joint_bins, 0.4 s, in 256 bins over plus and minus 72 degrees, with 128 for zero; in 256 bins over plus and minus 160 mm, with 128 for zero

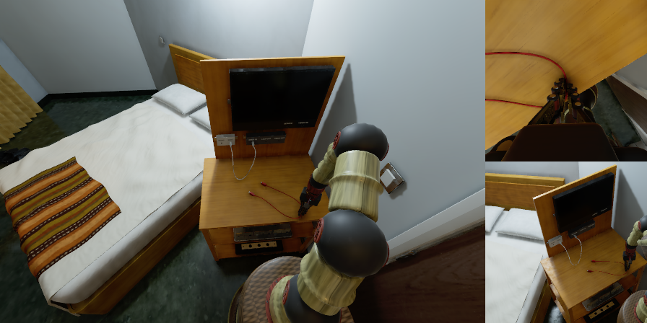R joints 39 22 45 92 2 25 5, 395 -289 784, -6 7 -100, -73 -69 0, 3. Torso joints 252. Base. Camera 52 164 1741, 63 -19 -75, -29 -96 0

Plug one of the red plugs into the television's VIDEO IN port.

128 128 128 128 128 128 128 57 128 128 128 128
